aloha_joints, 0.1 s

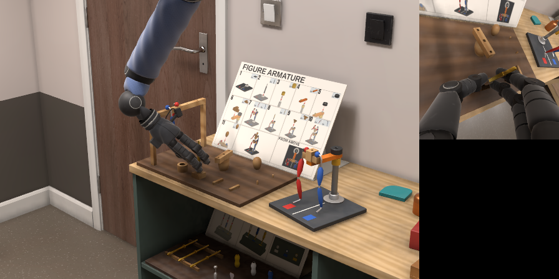R joints 73 48 -128 106 -64 -65 -90, 630 -501 58, 44 -54 -72, -46 -82 33, 9, tips 0 -14 177, 15 23 178, -15 12 179. Torso joints 921. Base. Camera -822 -1634 825, 75 56 -35, 60 -80 -1
[1.282, 0.837, -2.226, 1.849, -1.124, -1.141, -1.573, 0.06, 0.000, -0.014, 0.177, 0.015, 0.023, 0.178, -0.015, 0.012, 0.179, 0.921, 0.000, 0.000, 0.000]

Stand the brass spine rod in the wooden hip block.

[1.275, 0.848, -2.206, 1.854, -1.133, -1.146, -1.582, 0.00, 0.000, -0.008, 0.175, 0.015, 0.022, 0.178, -0.015, -0.001, 0.174, 0.921, 0.000, 0.000, 0.000]
